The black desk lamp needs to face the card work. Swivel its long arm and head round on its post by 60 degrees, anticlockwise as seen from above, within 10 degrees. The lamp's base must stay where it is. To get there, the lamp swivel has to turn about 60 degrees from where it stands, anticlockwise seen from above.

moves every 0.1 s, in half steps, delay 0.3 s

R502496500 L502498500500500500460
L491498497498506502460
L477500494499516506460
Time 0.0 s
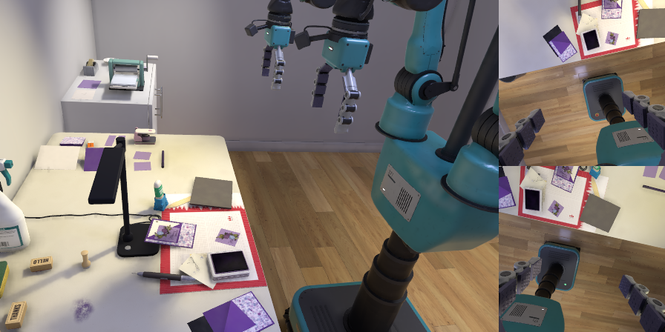C530 R525579506500600500481500598116e626486523 L548567416500600500481500598116e651485437

R502498502 L445502485496532511463
L410508475495546517500
L382512465491554520500
L367518460490558522500
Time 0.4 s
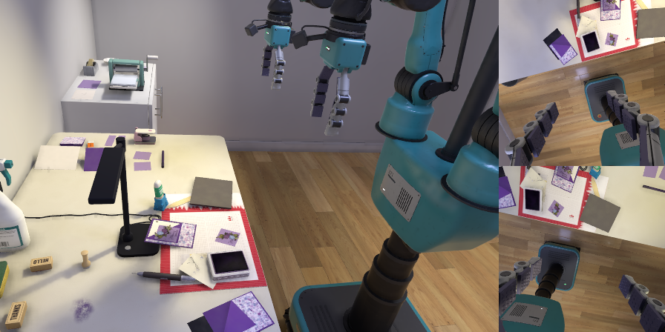C530 R525579506500600500481500598116e626486523 L544568415497600499490500599076e649485436

L361522459486560523500
L361524457484560523500
L361526457482560523500
L363528457481558521500
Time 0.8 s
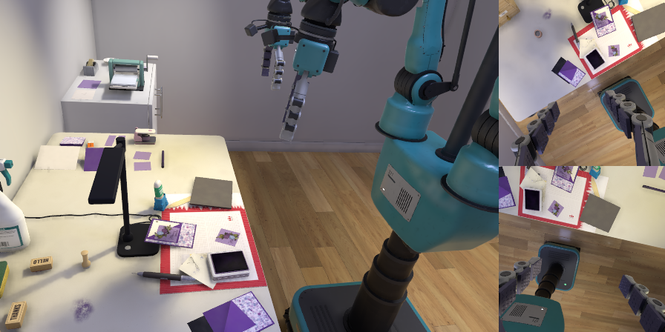C530 R525579506500600500481500598116e626486523 L522571409485599497523507597070e634489433

L361530459479558520500
L361534459477558520500
L363536461473558521500
L365540460471556521500
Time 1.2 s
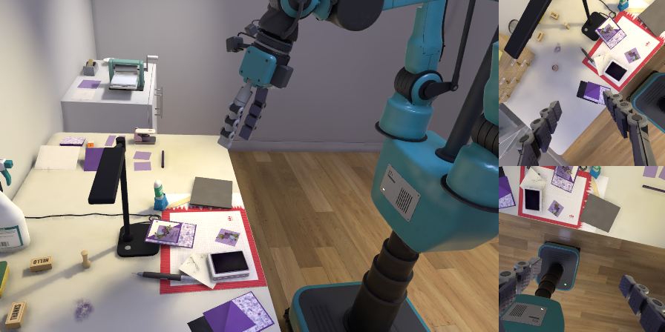C530 R525579506500600500481500598116e626486523 L497576401472596494554521582070e618496429

L368542462471554521500
L370546464469554520500
L383544467467552520500
L400540471467550518500
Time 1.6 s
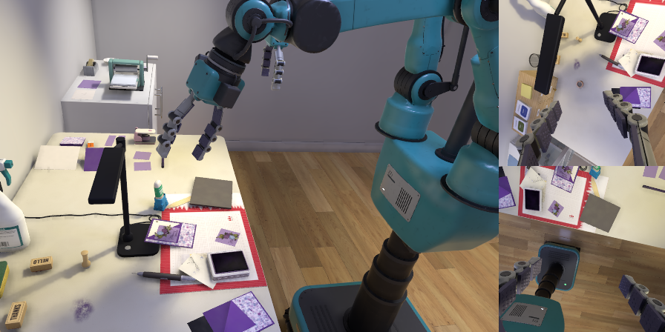C530 R525579506500600500481500598116e626486523 L476583395461592491572536559070e606505425

L425530478470542515500
L451520486478532512500
L474510492485520509500
hold
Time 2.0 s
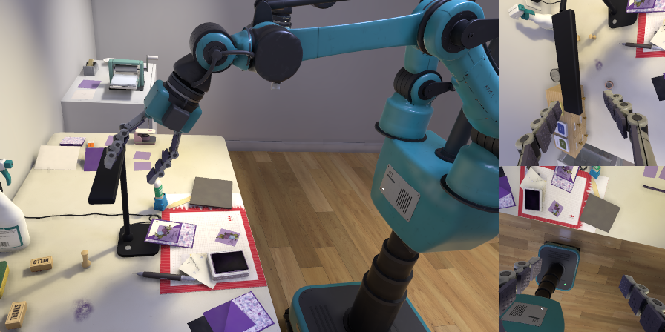C530 R525579506500600500481500598116e627486523 L455591389448585489582553523070e591522421

hold
hold
hold
hold
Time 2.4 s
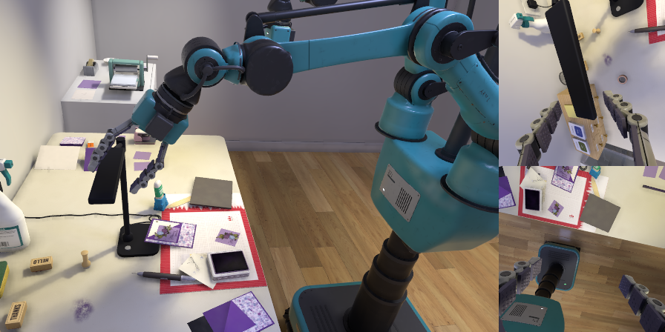C530 R525579506500600500481500598116e627486523 L451593388444582488581557512070e590524421

hold
L502494502
hold
L504494501
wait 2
L502496500
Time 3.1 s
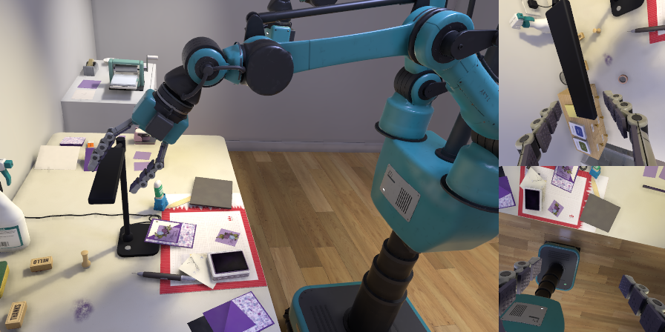C530 R525579506500600500481500598116e626486523 L451593388444582488581557512070e590524421

L500498500
L489512498
L477528496
L464546494
L460552493
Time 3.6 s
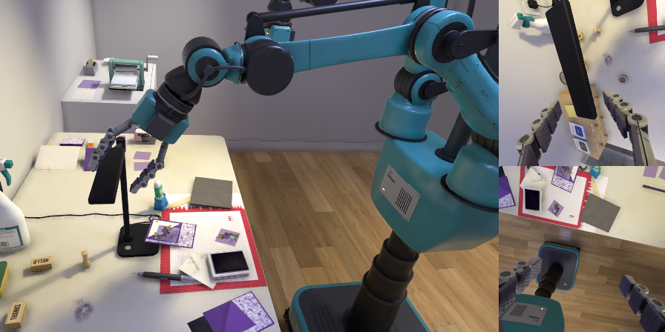C530 R525579506500600500481500598116e626486523 L451593388444582488581557512070e590524421

L473542497500498500500
L494524499500494498478
L521508504501486494500
L542498511502480489500
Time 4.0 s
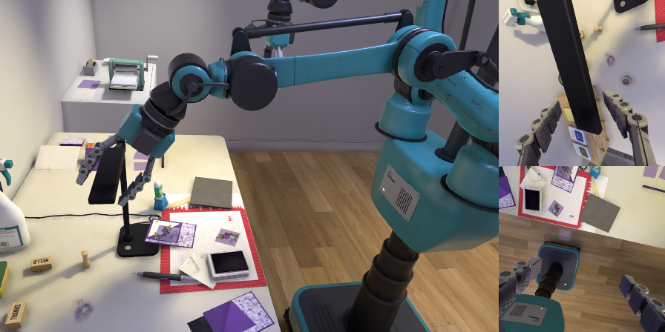C530 R525579506500600500481500598116e626486523 L444602387444582488581557512070e584535420

L562494518506472485500
L571494524507466483500
L578494529509462480500
L581492535510460478500
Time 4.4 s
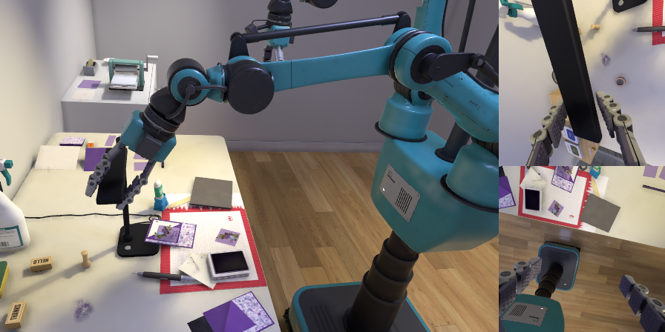C530 R525579506500600500481500598116e627486523 L450603388450585484582552522048e585532421

L582492541510460478500
L579490545513460480500
L576492550513460480500
L572492555515458481500
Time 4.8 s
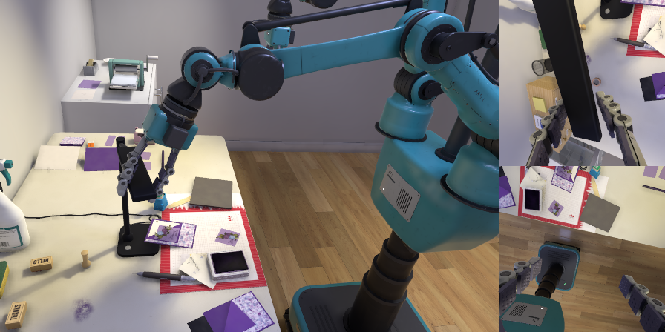C530 R525579506500600500481500598116e626486523 L461603393463590479581543541048e588525424

L569492559517458481500
L565492562517458483500
L560492567520460484500
L557492569520460484500
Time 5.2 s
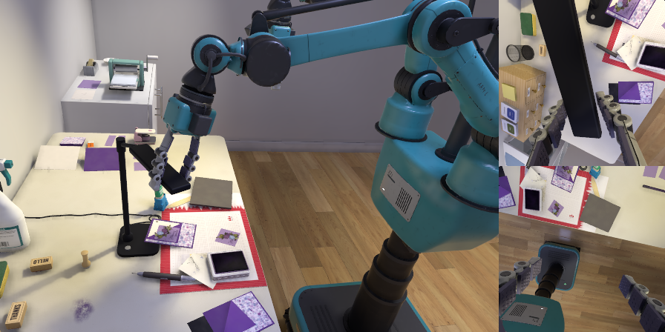C530 R525579506500600500481500598116e626486523 L475602402480596480571528565048e592519429

L553492572520460486500
L547492573520460486500
L540492570520464488500
L533492563519468491500
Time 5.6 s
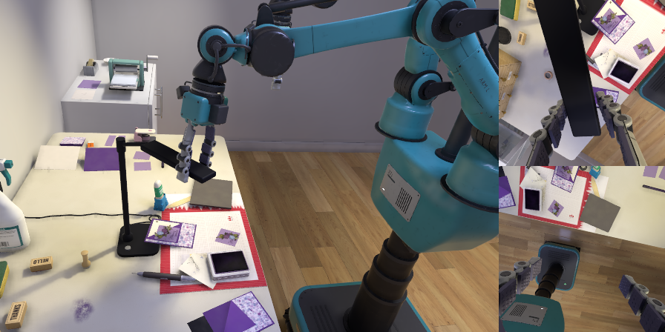C530 R525579506500600500481500598116e626486523 L485601414492599488554515583048e594516432

L522494547515476495500
L516494534510484496500
L509496517506490499500
L505496507
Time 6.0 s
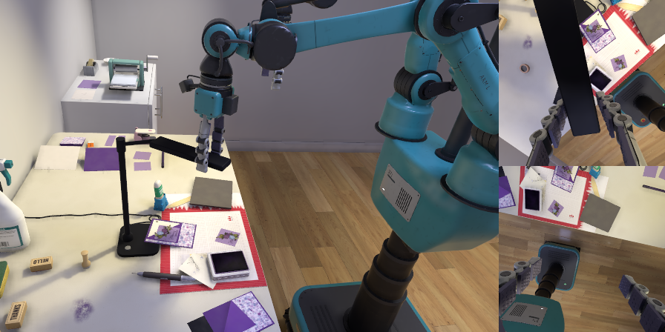C530 R525579506500600500481500598116e626486523 L491601425499600498537503593048e596514434

hold
hold
L502490500500500500540
L502482500500500500540
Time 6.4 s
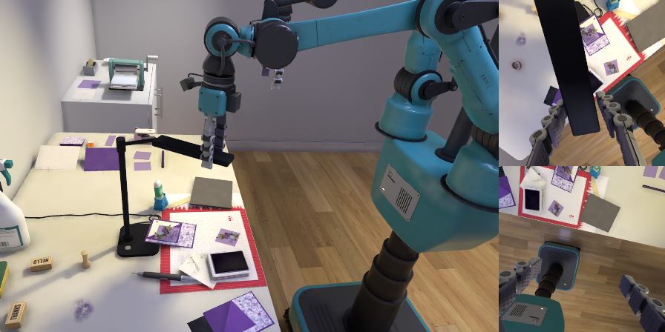C530 R525579506500600500481500598116e626486523 L492600428500600500533500594048e596513434

L502458500500500500540
L502432500500502500540
L502408500500502500529
L504398501
L504412501
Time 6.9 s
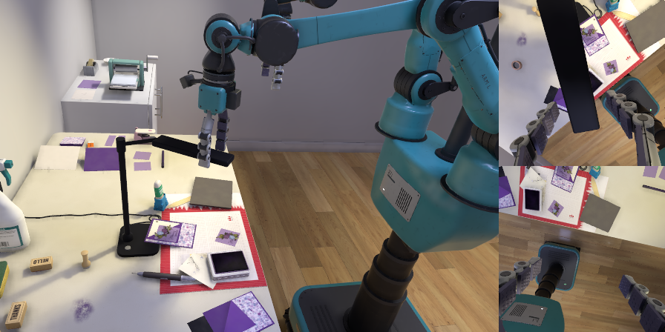C530 R525579506500600500481500598116e626486523 L491598427500600500533500594087e597513434

L504434499
L502462500
hold
hold
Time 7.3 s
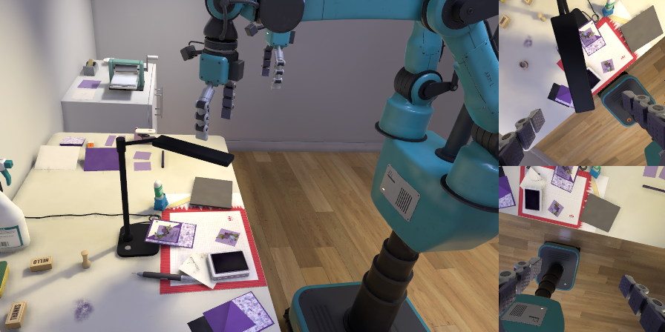C530 R525579506500600500481500598116e626486523 L492581428500600500534500594116e599510435

hold
hold
hold
hold
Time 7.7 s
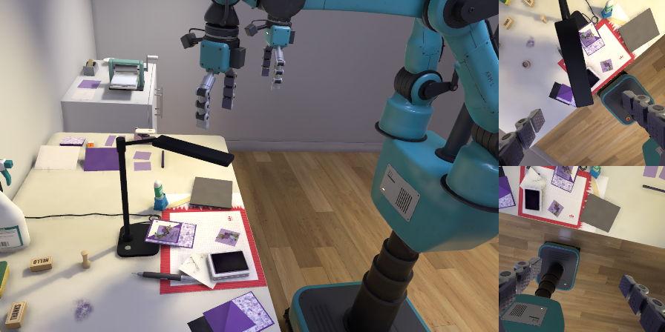C530 R525579506500600500481500598116e626486523 L492578428500600500534500594116e599510435

hold
hold
hold
hold
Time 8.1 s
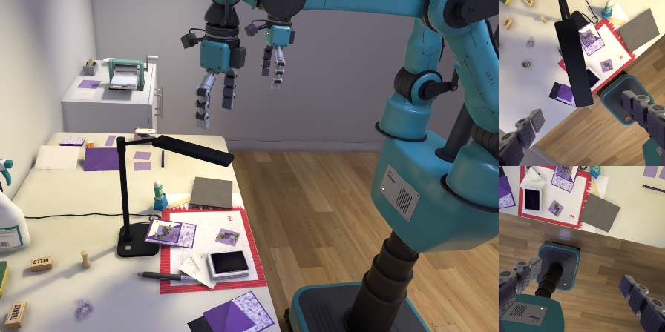C530 R525579506500600500481500598116e626486523 L492578428500600500534500594116e599510435

hold
hold
hold
hold
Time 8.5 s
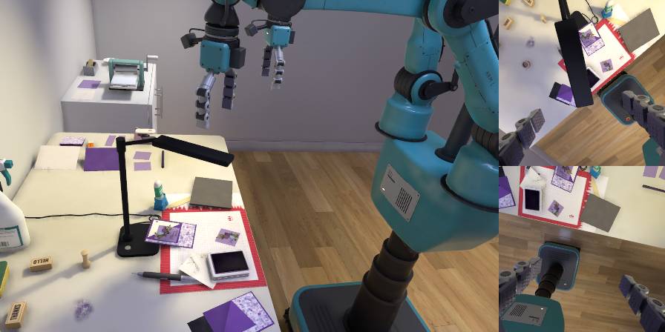C530 R525579506500600500481500598116e626486523 L492578428500600500534500594116e599510435

done
